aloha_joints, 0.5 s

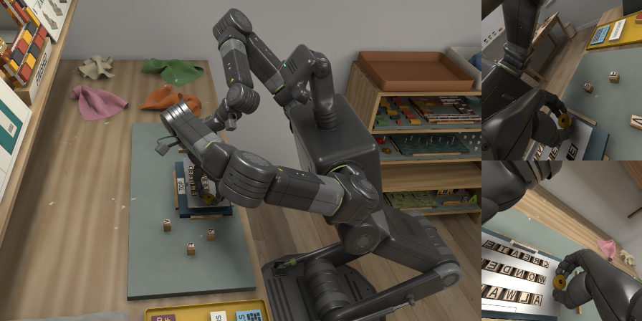R joints 153 30 -107 132 89 -86 114, 434 -98 69, 0 0 -100, 96 -29 0, 26, tips 13 25 124, 25 67 126, 5 65 126, -10 43 56, -22 42 51. L joints 135 15 -104 90 137 -115 -142, 437 88 69, 0 0 -100, 80 -59 0, 26, tips 14 -27 125, 23 -69 125, 5 -66 126, -10 -43 56, -22 -42 51. Torso joints 94. Base. Camera 592 1049 894, -19 -79 -58, -98 18 8
[2.351, 0.269, -1.808, 1.568, 2.388, -2.010, -2.486, 0.27, 0.014, -0.027, 0.125, 0.023, -0.069, 0.125, 0.005, -0.066, 0.126, -0.010, -0.043, 0.056, -0.022, -0.042, 0.051, 2.664, 0.532, -1.865, 2.310, 1.548, -1.497, 1.997, 0.27, 0.013, 0.025, 0.124, 0.025, 0.067, 0.126, 0.005, 0.065, 0.126, -0.010, 0.043, 0.056, -0.022, 0.042, 0.051, 0.094, 0.000, 0.000, 0.000]

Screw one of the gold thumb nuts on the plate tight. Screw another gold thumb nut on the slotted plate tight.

[2.402, 0.405, -1.920, 1.564, 2.623, -1.731, -1.992, 0.36, 0.015, -0.022, 0.124, 0.023, -0.072, 0.125, 0.006, -0.072, 0.125, -0.010, -0.041, 0.064, -0.021, -0.039, 0.059, 2.525, 0.827, -1.765, 2.359, 1.473, -1.192, 1.192, 0.37, 0.015, 0.021, 0.124, 0.024, 0.071, 0.126, 0.006, 0.072, 0.126, -0.010, 0.040, 0.065, -0.021, 0.039, 0.057, 0.095, 0.000, 0.000, 0.000]
